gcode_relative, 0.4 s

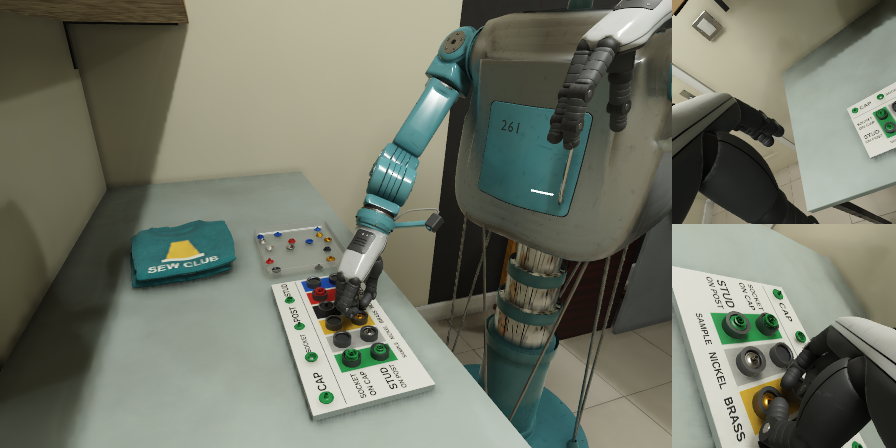R 530 -3 28, 3 1 -100, 95 32 4, 4, tips 17 33 107, 18 61 108, 6 43 73. L 398 222 349, 0 0 -100, -100 0 0, 96, tips 15 12 123, 21 -106 124, 4 -106 125. Base. Camera 866 431 429, -51 -76 -41, -83 56 0

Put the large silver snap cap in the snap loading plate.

T1 G91 G1 X1.7 Y-71.1 Z9.3 A0.0 B0.0 C5.0 S4.3
